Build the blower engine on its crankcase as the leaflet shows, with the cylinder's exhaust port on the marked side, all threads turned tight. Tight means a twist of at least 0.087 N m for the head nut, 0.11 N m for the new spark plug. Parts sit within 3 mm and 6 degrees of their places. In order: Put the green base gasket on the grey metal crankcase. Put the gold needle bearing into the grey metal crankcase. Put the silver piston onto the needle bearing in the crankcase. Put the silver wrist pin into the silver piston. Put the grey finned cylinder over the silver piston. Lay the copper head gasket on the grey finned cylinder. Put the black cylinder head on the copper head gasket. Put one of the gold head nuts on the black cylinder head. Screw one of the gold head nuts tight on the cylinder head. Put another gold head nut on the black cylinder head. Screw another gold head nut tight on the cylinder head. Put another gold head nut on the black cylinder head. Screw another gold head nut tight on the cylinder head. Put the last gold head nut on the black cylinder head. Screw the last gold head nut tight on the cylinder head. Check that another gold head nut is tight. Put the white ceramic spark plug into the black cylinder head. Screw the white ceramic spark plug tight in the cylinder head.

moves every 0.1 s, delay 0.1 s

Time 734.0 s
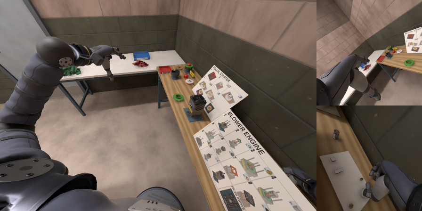C546 R661666277500600500570500572011t517528606i518565608m507543574r490540566l479539559e637561204 L453560365517588544469547417096t515513623i524394624m506394626r490460566l478461560e382579294

hold
R499508503t500501500i500498499
R499517506t500505499i500495498m500500498r500500499l500500499
R499520506t500502499i500498499m499500500r499500500l500499500
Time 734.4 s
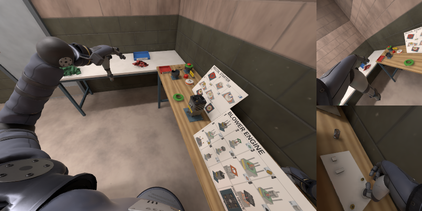C546 R661669278500600500570500572010t518529606i518565608m507543574r490540566l479539559e638562205 L453560365517588544469547417096t515513623i524394624m506394626r490460566l478461560e382579294

R499518504t501505498i501496498m500500498r500500498l500500499
R499516502t500499501i500501501m500500501r500500501l500500501
R499512501
R499507500
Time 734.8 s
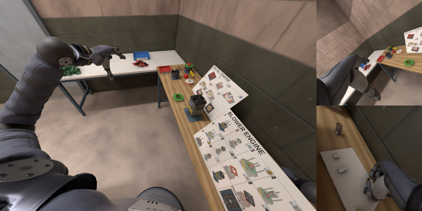C546 R660676280500600500570500572006t518532606i518562607m506543573r490540565l478539559e638567209 L453560365517588544469547417096t515513623i524394624m506394626r490460566l478461560e382579293

hold
hold
Rt500504500i500496500
Rt500505500
R500499500i500495500
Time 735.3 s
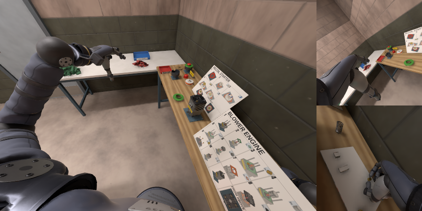C546 R660677280500600500570500572005t518532607i518561608m506543574r490540566l478539560e638568210 L453560365517588544469547417096t515513623i524394624m506394626r490460566l478461560e382579294

Ri501495501
Ri501495500
Rt500498499i500499499
Rt500501498i500499498m500500499r500500499l501500499
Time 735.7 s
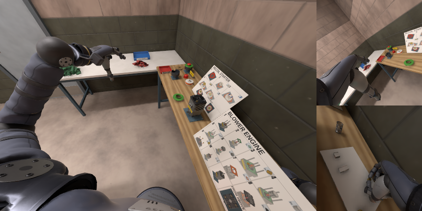C546 R660677280500600500570500572000t517534607i519557609m506543574r490540566l478539560e638568210 L453560365517588544469547417096t515513623i524394624m506394626r490460566l478461560e382579294

Rt501503497i500498497m500500497r500500497l501500497
R500499500
Rt501504499i501496499m500500497r500500497
Rm500500497r500500497l501500497
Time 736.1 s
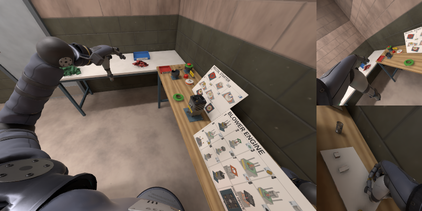C546 R660677280500600500570500572000t518535605i519557607m507543571r490540563l479539557e638568210 L453560365517588544469547417096t515513623i524394624m506394626r490460566l478461560e382579294

R500500500m500500497
Rt500504499m500500497r500500497
Ri500496498m500500497r500500497l500500498
hold
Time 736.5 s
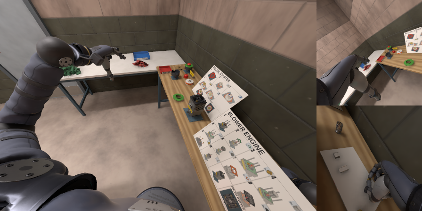C546 R660677280500600500570500572000t518535606i519556608m507543568r490540560l479539555e638568210 L453560365517588544469547417096t515513623i524394624m506394626r490460566l478461560e382579294

Rm500500497r500501497l500500498
hold
R500498500
R500489500i501495498m500501498r499501499l500501499
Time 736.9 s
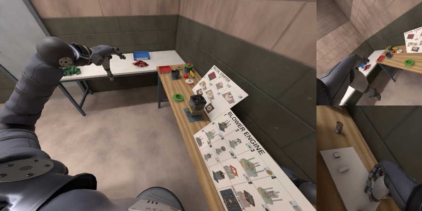C546 R660677280500600500570500572000t518535606i519556608m507543565r490541557l479539552e638568210 L453560365517588544469547417096t515513623i524394624m506394626r490460566l478461560e382579294

R500478500
R499470502
R498463504t501505498m500501499r500502499l500501499
R496454507500499500500
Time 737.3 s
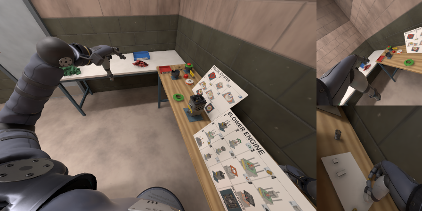C546 R660667281500600500570500572000t518535606i519556608m507544563r490541557l478540552e638563206 L453560365517588544469547417096t515513623i524394624m506394626r490460566l478461560e382579294

R495448510
R494444512500499500500
R493444513500498500500
R490447516500497500500
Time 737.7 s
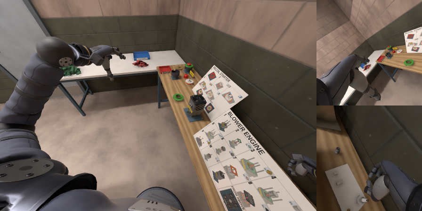C546 R658643285501600500569499573001t518535606i519556608m507545562r490543556l478541551e636555198 L453560365517588544469547417096t515513623i524394624m506394626r490460566l478461560e382579294

R486452520500497500500
R481458525501496500500
R477463530502495499500
R472470535502494499500
